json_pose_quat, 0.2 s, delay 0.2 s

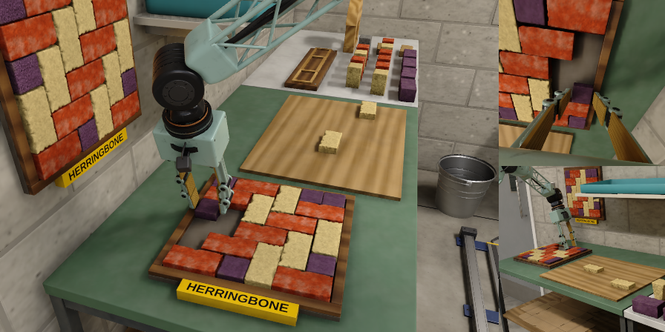R 957 128 53, 2 -31 -95, 100 5 0, 60. Base. Camera 621 846 622, 27 -81 -52, -95 -32 1
{"arm": {"position": [0.957, 0.128, 0.053], "rotation": [0.112, 0.681, 0.716, -0.107], "gripper": 0.060}, "base": [0.000, 0.000, 0.000]}

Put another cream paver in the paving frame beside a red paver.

{"arm": {"position": [0.944, 0.113, 0.096], "gripper": 0.066}}
